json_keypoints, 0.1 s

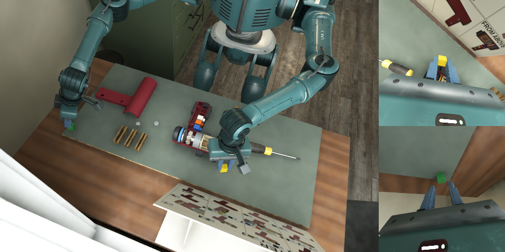R 645 -444 70, 17 -34 -92, 89 45 0, 32. L 625 108 98, 9 4 -100, 42 -91 0, 19. Base. Camera 973 99 839, -51 -16 -85, -36 93 3
{"right": {"points": [624.3, -402.7, 180.6, 622.0, -455.7, 69.8, 668.5, -432.2, 69.9]}, "left": {"points": [614.3, 102.7, 217.8, 632.9, 90.2, 98.2, 616.3, 125.6, 98.4]}, "base": [0.0, 0.0, 0.000]}

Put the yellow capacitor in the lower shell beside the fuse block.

{"right": {"points": [624.1, -402.6, 180.7, 621.9, -455.7, 69.9, 668.4, -432.2, 70.0]}, "left": {"points": [575.6, 79.0, 236.9, 591.3, 67.1, 117.2, 579.2, 99.4, 117.4]}, "base": [0.0, 0.2, 0.001]}
